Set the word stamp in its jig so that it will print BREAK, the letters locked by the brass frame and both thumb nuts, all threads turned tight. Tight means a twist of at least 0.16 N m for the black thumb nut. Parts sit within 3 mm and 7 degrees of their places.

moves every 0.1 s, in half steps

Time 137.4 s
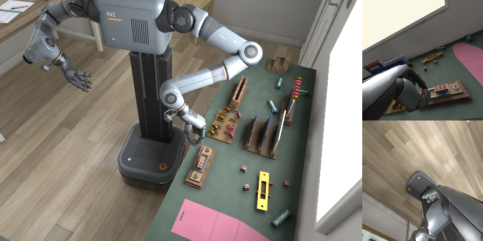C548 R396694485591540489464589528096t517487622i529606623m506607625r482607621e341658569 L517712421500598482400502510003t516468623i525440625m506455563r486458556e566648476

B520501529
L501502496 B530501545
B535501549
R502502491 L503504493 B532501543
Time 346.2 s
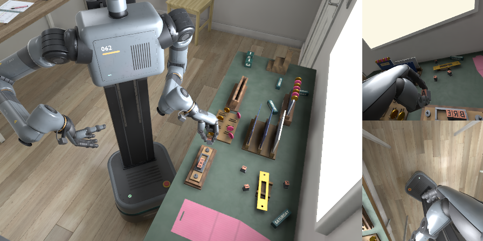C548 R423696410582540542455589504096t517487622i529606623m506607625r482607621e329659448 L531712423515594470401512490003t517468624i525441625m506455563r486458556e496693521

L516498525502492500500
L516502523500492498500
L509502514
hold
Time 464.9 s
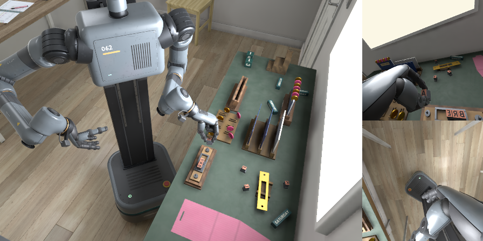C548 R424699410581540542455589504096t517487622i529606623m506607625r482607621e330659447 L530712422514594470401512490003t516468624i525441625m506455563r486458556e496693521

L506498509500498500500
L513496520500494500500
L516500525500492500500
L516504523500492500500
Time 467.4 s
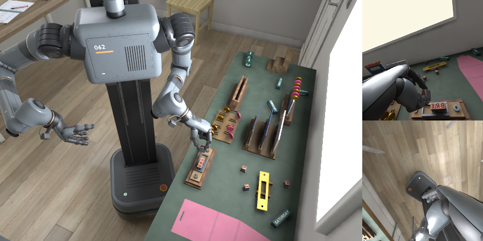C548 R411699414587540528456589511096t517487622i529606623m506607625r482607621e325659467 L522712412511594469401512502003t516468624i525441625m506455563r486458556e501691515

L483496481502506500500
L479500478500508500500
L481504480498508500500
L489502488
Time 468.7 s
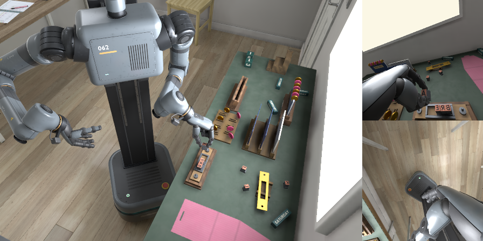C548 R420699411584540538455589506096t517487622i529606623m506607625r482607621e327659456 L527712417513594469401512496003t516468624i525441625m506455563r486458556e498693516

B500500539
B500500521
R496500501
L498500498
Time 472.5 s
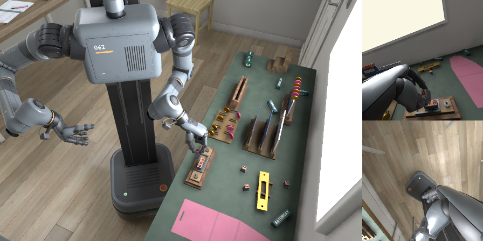C548 R411699414588540528456589511096t517487622i529606623m506607625r482607621e325659467 L518712408509594468401512508003t516468624i525441625m506455563r486458556e503693510

hold
hold
B500500505
B500500520
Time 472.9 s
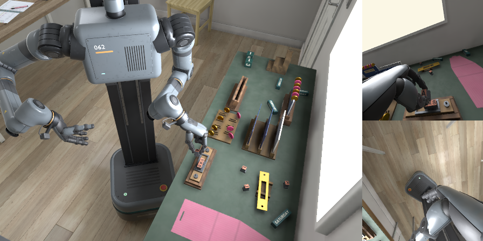C548 R411699414587540528456589511096t517487622i529606623m506607625r482607621e325659467 L518712408509594468401512508003t516468624i525441625m506455563r486458556e503693511

B500500539
L502500502 B500500551
R504500499 B500500551
B500500540
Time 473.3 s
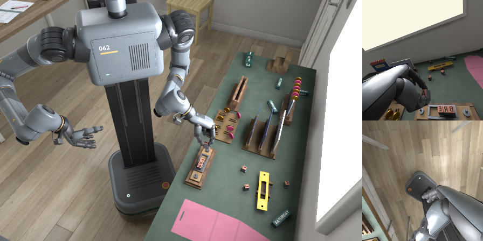C548 R421699410583540539455589505096t517487622i529606623m506607625r482607621e328659451 L528712419513594469401512494003t516468624i525441625m506455563r486458556e499693519

B500500522
hold
R496500501 L498500498
hold
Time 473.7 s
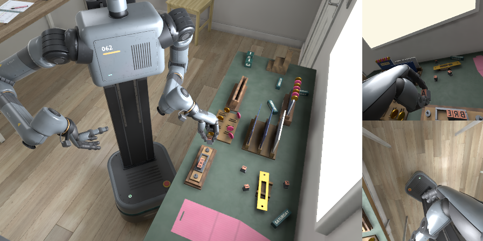C548 R424699410581540543455589503096t517487622i529606623m506607625r482607621e330659447 L530712423514594470401512490003t516468624i525441625m506455563r486458556e497693521

hold
hold
hold
hold
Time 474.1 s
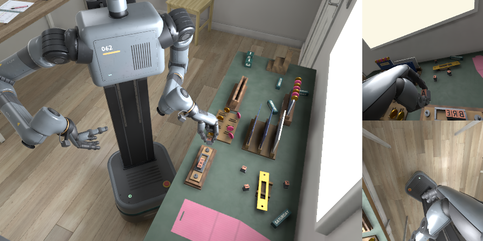C548 R424699410581540542455589504096t517487622i529606623m506607625r482607621e330659447 L530712422514594470401512490003t516468624i525441625m506455563r486458556e497693521

L506498509500496500500
L513496520502494500500
L516498525502494500500
L516502523500492500500
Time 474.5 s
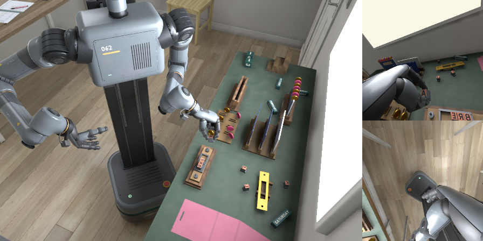C548 R424699410581540542455589504096t517487622i529606623m506607625r482607621e330659447 L532711426516594471402512487003t516468624i525441625m506455563r486458556e497692523

L509502514
hold
hold
hold
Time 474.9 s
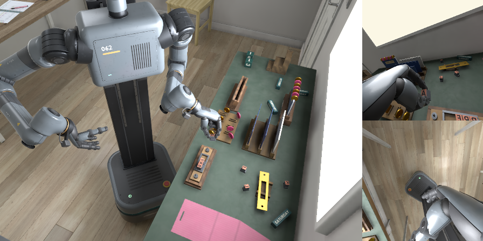C548 R424699410581540542455589504096t517487622i529606623m506607625r482607621e330659447 L534712427516594471402512485003t516468624i525441625m506455563r486458556e496691524

B500500495
B500500480
B500500462
L498500498 B500500449
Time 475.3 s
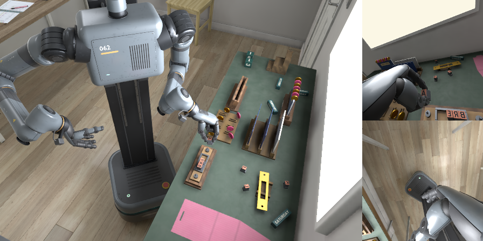C548 R419699411584540536455589507096t517487622i529606623m506607625r482607621e328659453 L529712421514594470401512492003t516468624i525441625m506455563r486458556e498691521

R496500501 B500500449
Lt505483495 B500500459
B500500478
hold
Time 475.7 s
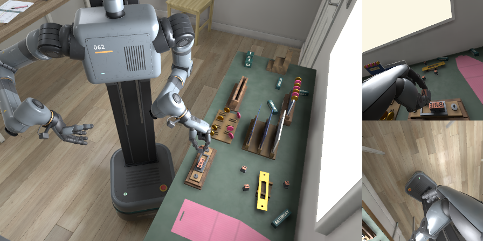C548 R410699414588540527456589512096t517487622i529606623m506607625r482607621e325659468 L521712411511594469401512503003t517468624i525441625m506455563r486458556e502691513

R504500499 L504500501
L502500502
hold
hold
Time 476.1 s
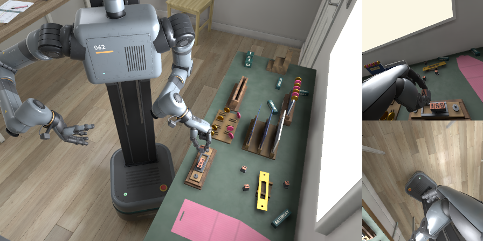C548 R411699414588540528456589511096t517487622i529606623m506607625r482607621e325659467 L522712412511594469401512502003t517468624i525441625m506455563r486458556e502691514

hold
hold
L492498492500504500500
L484496483502506500500
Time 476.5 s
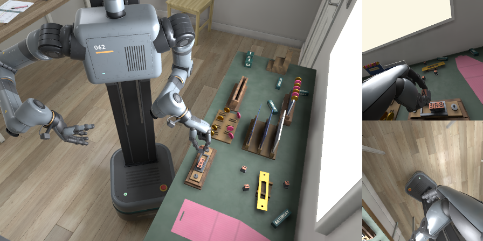C548 R411699414587540528456589511096t517487622i529606623m506607625r482607621e325659467 L521711411510594469401512504003t517468624i525441625m506455563r486458556e502691514

L481500478500508500500
L481502478498508500500
L489502488
L497500497
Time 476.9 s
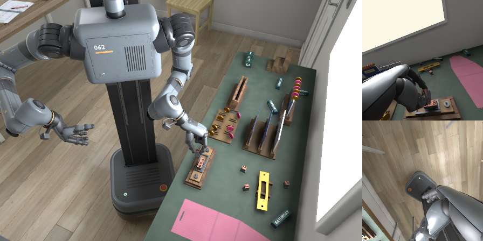C548 R411699414587540528456589511096t517487622i529606623m506607625r482607621e325659467 L518712407509594468401512508003t517468624i525441625m506455563r486458556e502693510

Lt503484495
hold
B500500502
B500500512
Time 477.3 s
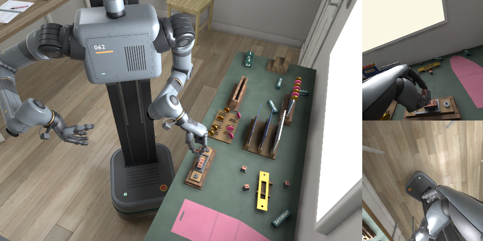C548 R411699414587540528456589511096t517487622i529606623m506607625r482607621e325659467 L518712408509594468401512507003t517468624i525441625m506455563r486458556e502693510

B500500529
R502500500 L502500502 B500500546
B500500552
B500500547
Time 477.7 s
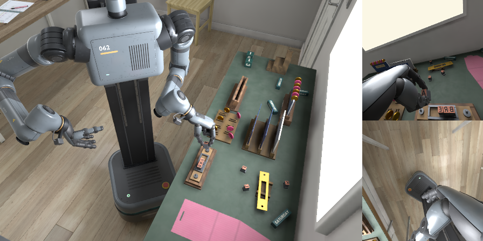C548 R421699410583540539455589505096t517487622i529606623m506607625r482607621e328659454 L528712419513594470401512494003t517468624i525441625m506455563r486458556e499693517

B500500531
B500500512
L498500498
L498500498
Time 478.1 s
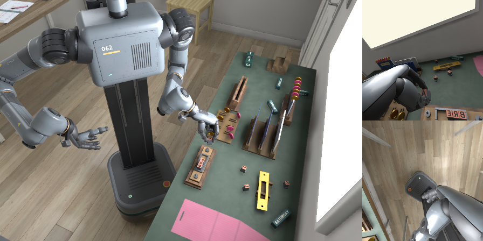C548 R424699410581540543455589503096t517487622i529606623m506607625r482607621e330659447 L530712422515594470401512490003t517468624i525441625m506455563r486458556e497693521

hold
hold
hold
hold
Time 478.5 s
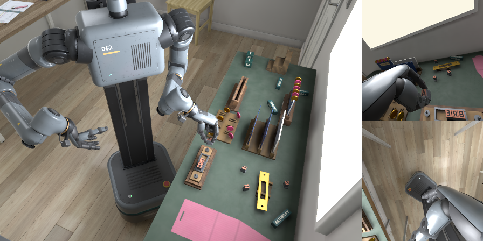C548 R424699410581540542455589504096t517487622i529606623m506607625r482607621e330659447 L530712422515594470401512490003t517468624i525441625m506455563r486458556e497693520

L507498511500496500500
L513496520502494500500
L516498525500494500500
L516502523500492500500
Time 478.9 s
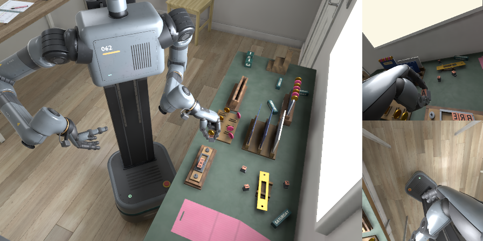C548 R424699410581540542455589504096t517487622i529606623m506607625r482607621e330659447 L533711426516594471402512486003t517468624i525441625m506455563r486458556e496692523

L509502514
hold
hold
hold
B500500499
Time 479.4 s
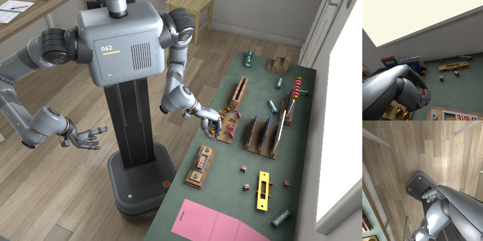C548 R424699410581540542455589504096t517487622i529606623m506607625r482607621e330659447 L534712427516594471402512485003t517468624i525441625m506455563r486458556e496691524

B500500489
B500500471
R498500500 L498500498 B500500454
B500500447
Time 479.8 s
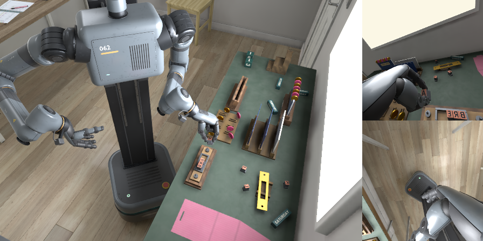C548 R418699411584540536455589507096t517487622i529606623m506607625r482607621e327659456 L529712420514594470401512492003t517468624i525441625m506455563r486458556e498691520

B500500453
B500500469
B500500488
R504500499 L504502501
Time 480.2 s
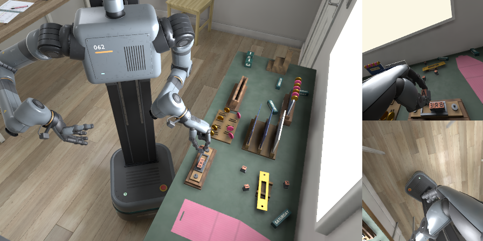C548 R410699414588540527456589512096t517487622i529606623m506607625r482607621e325659468 L521712412511594469401512502003t517468624i525441625m506455563r486458556e502691513

hold
hold
hold
hold
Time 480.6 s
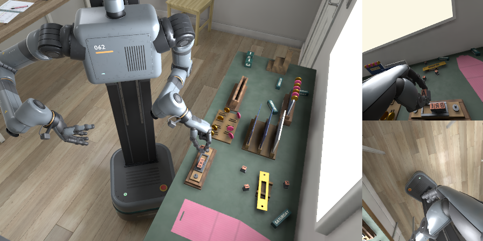C548 R411699414588540528456589511096t517487622i529606623m506607625r482607621e325659467 L522712412511594469401512502003t517468624i525441625m506455563r486458556e501691514

hold
L492498492500504500500
L484496483500506500500
L481500478500508500500
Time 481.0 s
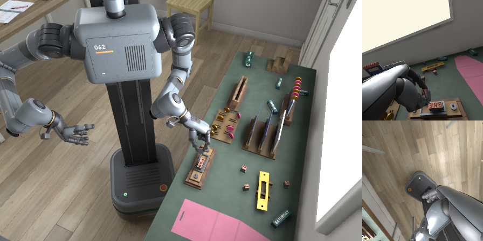C548 R411699414587540528456589511096t517487622i529606623m506607625r482607621e325659467 L521711410510594469401512504003t517468624i525441625m506455563r486458556e501692512

L481502480498508500500
L489502488
L497500497
hold
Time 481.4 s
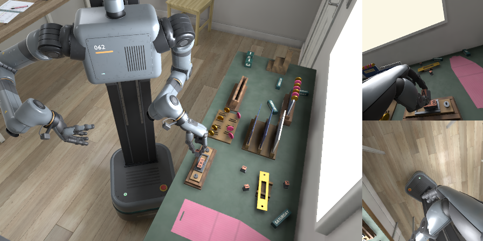C548 R411699414587540528456589511096t517487622i529606623m506607625r482607621e325659467 L518712407509594468401512508003t517468624i525441625m506455563r486458556e501693510

hold
B500500501
B500500511
B500500529
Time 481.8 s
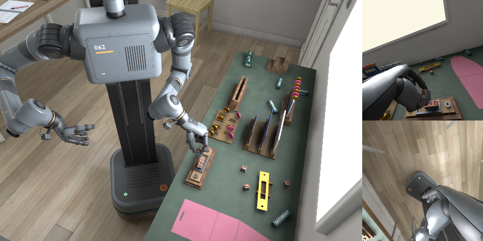C548 R412699413587540529456589511096t517487622i529606623m506607625r482607621e325659466 L519712409510594468401512506003t517468624i525441625m506455563r486458556e501693511

R502500500 L502500502 B500500546
B500500553
B500500547
B500500532
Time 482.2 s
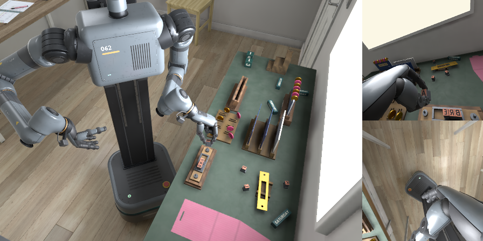C548 R424699410582540542455589504096t517487622i529606623m506607625r482607621e329659450 L530712421514594470401512491003t517468624i525441625m506455563r486458556e497693520

hold
L496500499
L498500498
hold
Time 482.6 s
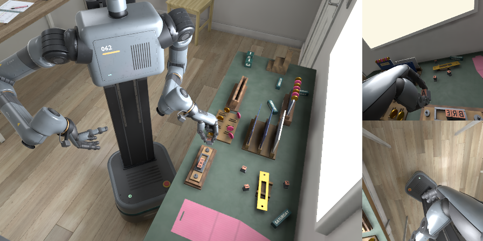C548 R424699410581540542455589504096t517487622i529606623m506607625r482607621e330659447 L530712422515594470401512490003t517468624i525441625m506455563r486458556e496693521

hold
hold
hold
L500500502
L507498511500496500500
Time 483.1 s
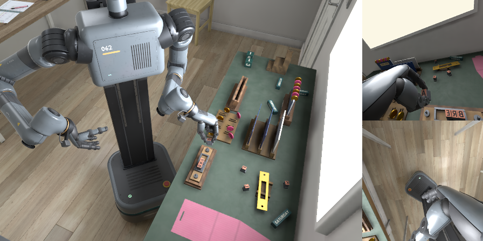C548 R424699410581540542455589504096t517487622i529606623m506607625r482607621e330659448 L530712422515594470401512491003t517468624i525441625m506455563r486458556e496693521

L513496520502494500500
L516498523502494500500
L516502523500492500500
L509502514t503484494
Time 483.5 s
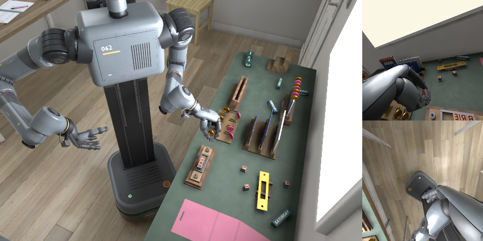C548 R424699410581540542455589504096t517487622i529606623m506607625r482607621e330659447 L533712427516594471402512485003t517468624i525441625m506455563r486458556e495691523

hold
L500500500
hold
B500500498
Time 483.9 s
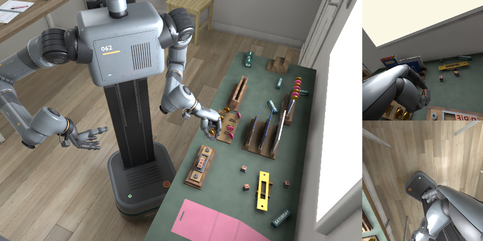C548 R424699410581540542455589504096t517487622i529606623m506607625r482607621e330659447 L534712427516594471402512485003t516468623i525441625m506455563r486458556e495691524

B500500488
B500500471
R498500500 B500500454
L498500498 B500500447
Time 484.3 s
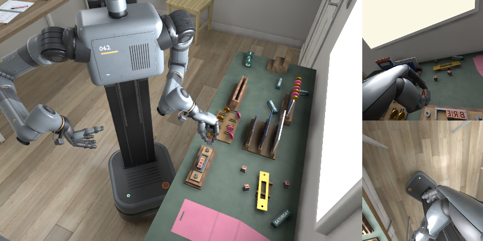C548 R418699411584540536455589507096t517487622i529606623m506607625r482607621e327659456 L529712420514594470401512492003t516468623i525441625m506455563r486458556e498691520

B500500453
B500500469
B500500488
R504500499 L502500502
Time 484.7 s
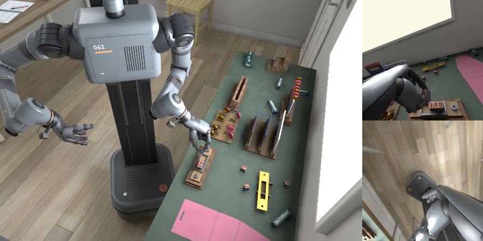C548 R410699414588540527456589512096t517487622i529606623m506607625r482607621e325659468 L521712411511594469401512503003t516468623i525441625m506455563r486458556e501691513

L502500502
hold
hold
hold
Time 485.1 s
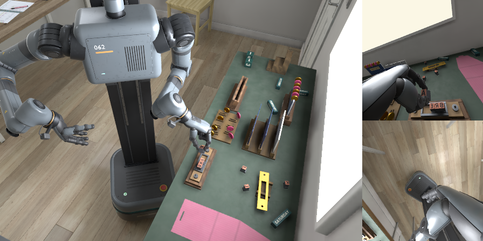C548 R411699414588540527456589511096t517487622i529606623m506607625r482607621e325659467 L522712412511594469401512502003t516468623i525441625m506455563r486458556e501691514

hold
L492498492500504500500
L484496483500506500500
L481500480500506500500
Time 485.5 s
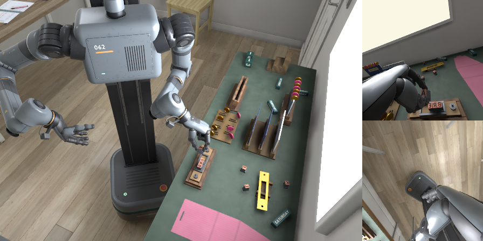C548 R411699414588540527456589511096t517487622i529606623m506607625r482607621e325659467 L520711410510594468401512504003t516468623i525441625m506455563r486458556e501692512

L481504480500508500500
L489502488
L497500497
hold
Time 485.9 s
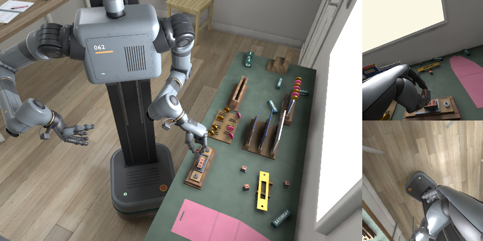C548 R411699414588540527456589512096t517487622i529606623m506607625r482607621e325659467 L518712407509594468401513508003t516468623i525441625m506455563r486458556e501693510

hold
B500500501
B500500511
B500500529
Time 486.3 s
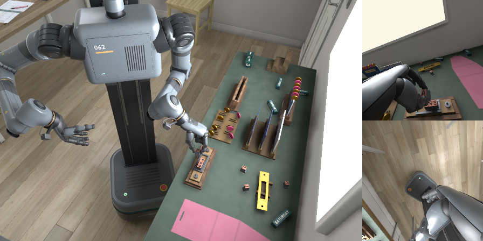C548 R412699413587540529456589511096t517487622i529606623m506607625r482607621e325659467 L519712409510594468401513506003t516468623i525441625m506455563r486458556e501693511

R502500500 L502500502 B500500547
B500500554
B500500547
B500500531
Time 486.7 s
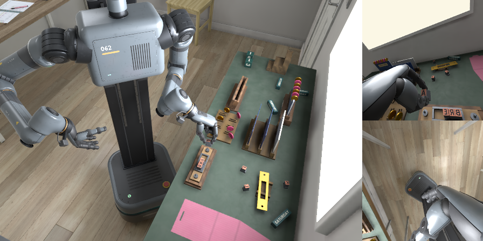C548 R424699410582540542455589504096t517487622i529606623m506607625r482607621e329659450 L530712421514594470401512491003t516468623i525441625m506455563r486458556e496693519

B500500512
hold
hold
L500500498
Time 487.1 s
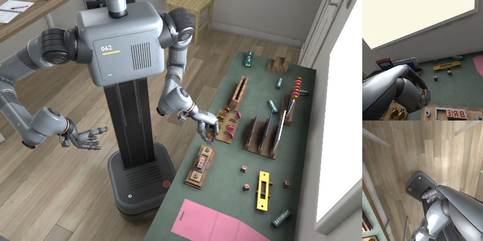C548 R424699410581540542455589504096t517487622i529606623m506607625r482607621e330659447 L530712422515594470401513490003t516468623i525441625m506455563r486458556e495693521

hold
hold
hold
L507498511500496500500
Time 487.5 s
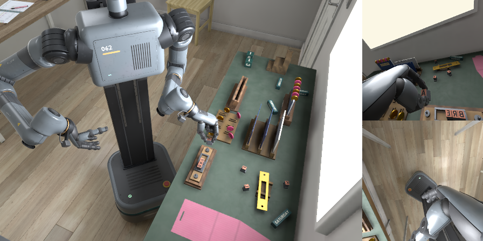C548 R424699410581540542455589504096t517487622i529606623m506607625r482607621e330659447 L530712422515594470401512490003t516468623i525441625m506455563r486458556e495693520

L513496520500494502500
L516498525500494500500
L516502523500492498500
L509504514
